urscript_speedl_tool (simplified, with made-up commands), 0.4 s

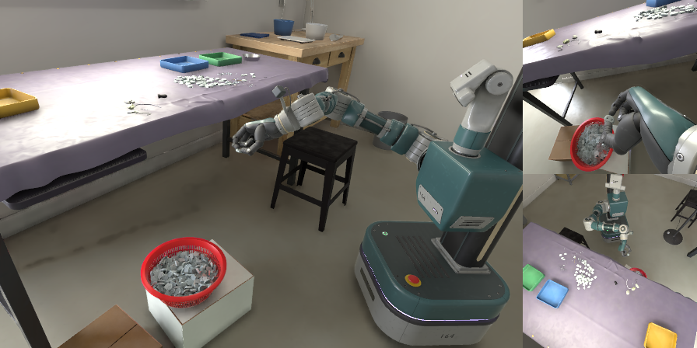R -34 396 788, -54 67 -51, -62 9 78, 6, tips 18 31 106, 18 60 108, 6 44 67, -10 42 60, -21 40 54. Camera 994, 4 50 86, 100 -8 0

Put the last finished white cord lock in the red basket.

speedl(in_tool([-0.065, -0.012, 0.230, 0.30, -0.03, -0.20]), a=5)
rq_move(250)
set_thumb([0.000, 0.003, 0.000])
set_index([0.001, -0.003, -0.001])
set_middle([0.000, -0.001, -0.005])
set_ring([-0.001, 0.001, -0.007])
set_little([-0.001, 0.002, -0.004])
